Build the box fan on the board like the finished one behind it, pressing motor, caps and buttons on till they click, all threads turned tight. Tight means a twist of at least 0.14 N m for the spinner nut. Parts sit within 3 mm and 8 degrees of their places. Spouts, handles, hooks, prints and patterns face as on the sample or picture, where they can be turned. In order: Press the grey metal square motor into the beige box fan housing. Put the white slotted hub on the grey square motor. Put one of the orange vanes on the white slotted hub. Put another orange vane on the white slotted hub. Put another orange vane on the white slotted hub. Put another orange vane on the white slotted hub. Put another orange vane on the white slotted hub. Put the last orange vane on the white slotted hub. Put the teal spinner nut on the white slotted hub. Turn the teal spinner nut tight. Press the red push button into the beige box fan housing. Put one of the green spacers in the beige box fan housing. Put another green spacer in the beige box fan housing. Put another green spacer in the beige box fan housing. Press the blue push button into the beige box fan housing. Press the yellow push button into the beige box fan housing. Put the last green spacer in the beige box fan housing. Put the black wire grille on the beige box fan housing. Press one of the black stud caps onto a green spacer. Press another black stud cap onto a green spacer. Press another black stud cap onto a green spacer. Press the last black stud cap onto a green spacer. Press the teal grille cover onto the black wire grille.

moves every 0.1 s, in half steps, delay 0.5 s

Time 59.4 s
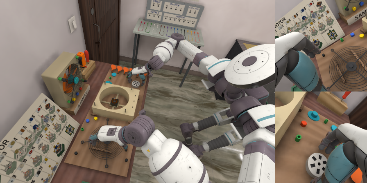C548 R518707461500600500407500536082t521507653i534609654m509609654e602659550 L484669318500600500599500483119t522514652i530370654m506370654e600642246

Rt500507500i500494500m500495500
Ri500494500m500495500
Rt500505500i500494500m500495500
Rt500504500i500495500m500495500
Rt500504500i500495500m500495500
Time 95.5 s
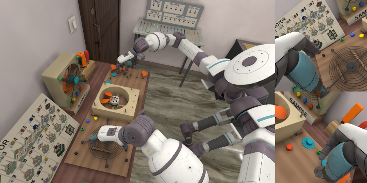C548 R489691475494600500401494488008t521538653i523578655m509554593e604657551 L484670318500600500599500483119t522514652i530370654m506370654e600643246

R504534513500512500500
R502522501
hold
hold
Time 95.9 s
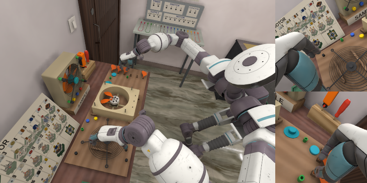C548 R493696488494600500402494516008t521538653i523578655m509554593e611656554 L484669318500600500599500483119t522514652i530370654m506370654e600643246

hold
R499508502500504500500
R499518502
R500522500501504498500
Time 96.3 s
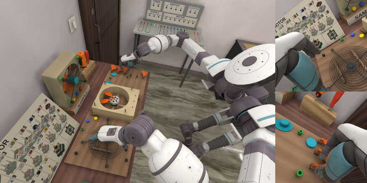C548 R494702491494600501403494525008t521538653i523578655m509554593e614657555 L484670317500600500599500483119t522514652i530370654m506370654e600643246

R500520500
R500512500
hold
hold
Rt500501500i500498500
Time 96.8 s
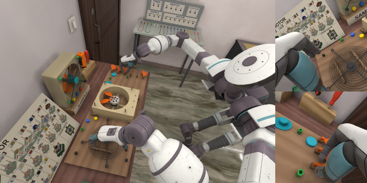C548 R494704491494600501404494526008t521538653i523578655m509554593e613657555 L484669318500600500599500483119t522514652i530370654m506370654e600642246

Rt500504500i500495500
hold
Rt500504500i501495500
Rt500503500i501495500
Rt500503500i501495500
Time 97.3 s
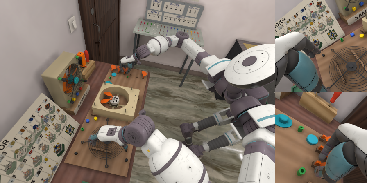C548 R494706491494600501404494527008t521538653i523578655m509554593e613657555 L484669318500600500599500483119t522514652i530370654m506370654e600642246

Rt500503500i500495500
Rt500503500i500499500
Rt500501500i500497499
Rt500504499i501494498m500500498
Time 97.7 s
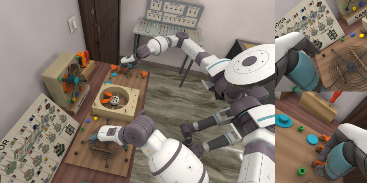C548 R494707491494600501404494527001t521542653i524573655m509554593e613657555 L484669318500600500599500483119t522514652i530370654m506370654e600642246

Rt501507498i502490497m500499496
Rt501508497
Rt501509498i502489497m500500496
Rm500500496
